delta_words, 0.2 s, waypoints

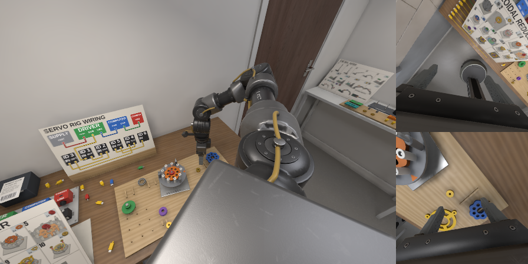R 18 654 541, 0 100 -1, 5 1 100, 85. L -588 309 -159, 0 100 0, 50 0 87, 110. Base. Head -60 42. Camera 754, 0 67 74, 100 0 0

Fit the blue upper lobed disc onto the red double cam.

R right 68 down 37 away 46 cw 9 open 6 L up 1 B500500499
